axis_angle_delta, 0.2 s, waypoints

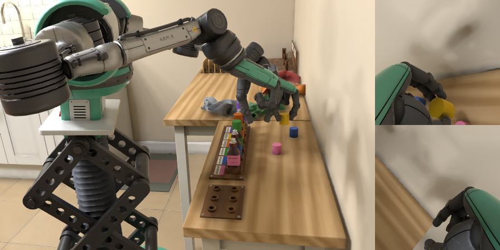R 404 -330 253, 0 1 -100, 100 0 0, 11, tips 15 29 124, 15 65 126, 6 44 74, -10 40 66, -21 39 60. L 574 -23 131, 1 0 -100, -98 -18 -1, 23, tips 15 -26 124, 23 -64 126, 6 -64 126, -10 -42 60, -21 -41 54. Camera 199 -1050 524, 7 93 -35, 99 -10 -7

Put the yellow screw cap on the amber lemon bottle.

right position: 0.0 0.0 0.0; gripper: 1.0; thumb: 0.0 0.0 0.0; index: -0.1 0.0 -0.1; middle: 0.0 0.0 0.0; ring: 0.0 0.0 0.0; little: 0.0 0.0 0.0
left position: -3.4 5.3 1.5; rotation: 0.02 0.13 0.99 5.6; gripper: 0.8; thumb: 0.0 -0.6 -0.1; index: 0.0 0.2 -0.1; middle: 0.0 0.2 -0.1; ring: 0.0 0.0 0.0; little: 0.0 0.0 0.0
